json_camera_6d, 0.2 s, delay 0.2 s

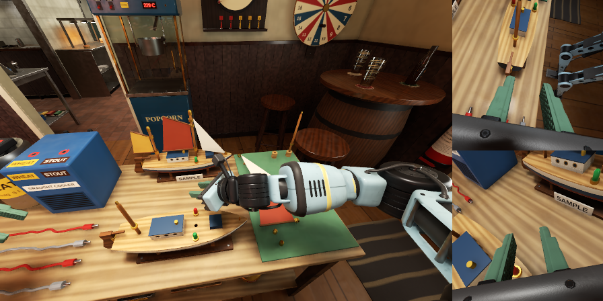R -89 123 507, -73 16 67, 52 -50 69, 32. L -424 147 315, 70 49 52, 13 62 -77, 34. Base. Head -8 39. Camera 585, 0 -77 -63
{"right": {"position": [-0.089, 0.123, 0.507], "rotation": [-0.444, -0.852, -0.278, 0.525, -0.499, 0.690], "gripper": 0.032}, "left": {"position": [-0.424, 0.147, 0.315], "rotation": [0.699, -0.610, -0.373, 0.134, 0.625, -0.769], "gripper": 0.034}, "base": [0.000, 0.000, 0.000], "head": [-0.134, 0.686]}

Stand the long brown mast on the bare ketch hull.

{"right": {"position": [-0.007, 0.083, 0.558], "rotation": [-0.360, -0.922, -0.147, 0.738, -0.377, 0.560], "gripper": 0.032}, "left": {"position": [-0.424, 0.146, 0.315], "rotation": [0.700, -0.609, -0.373, 0.134, 0.625, -0.769], "gripper": 0.034}, "base": [0.000, 0.000, 0.000], "head": [-0.133, 0.684]}
